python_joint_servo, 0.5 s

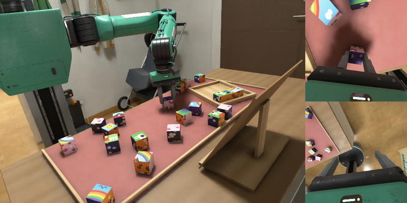R joints 115 45 -90 107 -67 102 -115, 514 -199 330, 0 0 -100, 0 -100 0, 110. L joints 100 88 -113 125 82 -80 22, 404 449 44, 0 1 -100, -26 -97 -1, 39. Torso joints 589. Base. Camera 1077 73 385, -83 38 -41, 46 88 -11
right.servo_j([2.014, 0.781, -1.567, 1.865, -1.173, 1.776, -2.014])
right.gripper.move(0.110)
left.servo_j([1.745, 1.543, -1.975, 2.181, 1.429, -1.389, 0.389])
left.gripper.move(0.039)
torso.move(0.589)
base.move(0.000, 0.000, 0.000)

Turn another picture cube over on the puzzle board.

left.servo_j([1.784, 1.557, -1.911, 2.197, 1.487, -1.475, 0.381])
left.gripper.move(0.035)
